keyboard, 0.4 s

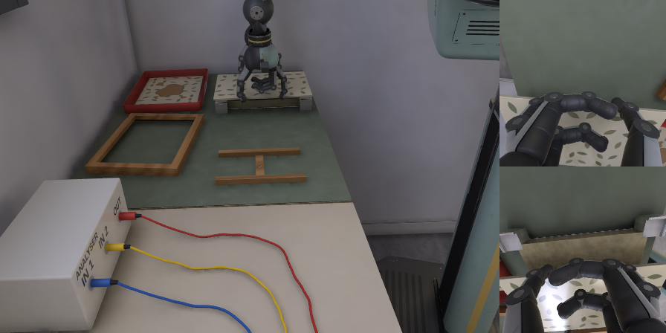R 20 420 1280, 2 100 -10, 100 -2 -1, 90, tips 0 -55 145, 23 -22 97, 0 52 146, -23 -22 97. L 21 420 1067, 3 100 7, -100 3 -2, 90, tips 0 54 145, 23 22 98, 0 -53 147, -23 22 98. Base. Camera 497, -2 52 85, 100 4 0

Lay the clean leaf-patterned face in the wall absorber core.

R> d2 f6 w52 L> d2 f5 w51
